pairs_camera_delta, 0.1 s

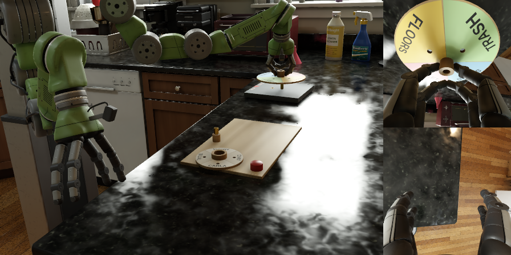R -187 109 782, 23 97 2, -38 11 -92, 126, tips 18 -74 147, 18 74 147, -18 74 147, -18 -74 147. L 342 -223 1602, 14 67 73, -98 -1 19, 20, tips 18 17 146, 18 -19 146, -18 -5 141, -18 5 141. Base. Camera 483, -5 -94 -35

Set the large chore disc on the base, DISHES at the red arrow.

R: position x=+0 y=+0 z=+0 rotation rx=+0.0 ry=+0.0 rz=+0.1 index index_x=+0 index_y=+0 index_z=+0 middle middle_x=+0 middle_y=+0 middle_z=+0 | L: position x=+8 y=-10 z=+28 rotation rx=-0.6 ry=-14.4 rz=-5.8 grip=-15 thumb thumb_x=+0 thumb_y=-29 thumb_z=-15 index index_x=+0 index_y=+42 index_z=-24 middle middle_x=+0 middle_y=+25 middle_z=-16 ring ring_x=+0 ring_y=-25 ring_z=-16 | base forward=+0 left=+0 turn_left=+0.0
